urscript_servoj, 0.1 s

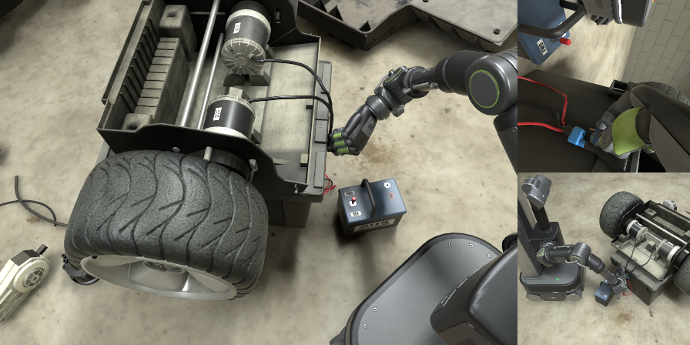R joints 122 17 -8 84 -116 73 -32, 524 -111 254, 65 54 -54, -65 76 -2, 0, tips 17 37 113, 20 57 111, 6 50 68, -12 46 62, -26 44 56. Torso joints 123. Camera 172 295 1119, 42 -23 -88, -63 -77 -10
servoj([2.1316, 0.2903, -0.1321, 1.4646, -2.0174, 1.2784, -0.5560])
rq_move(255)
set_thumb([0.017, 0.037, 0.113])
set_index([0.020, 0.057, 0.111])
set_middle([0.006, 0.050, 0.068])
set_ring([-0.012, 0.046, 0.062])
set_little([-0.026, 0.044, 0.056])
set_torso([0.123])

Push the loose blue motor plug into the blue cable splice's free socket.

servoj([2.1318, 0.2892, -0.1316, 1.4642, -2.0178, 1.2782, -0.5554])
set_thumb([0.017, 0.044, 0.111])
set_index([0.021, 0.052, 0.109])
set_middle([0.006, 0.050, 0.067])
set_ring([-0.012, 0.046, 0.060])
set_little([-0.025, 0.044, 0.055])
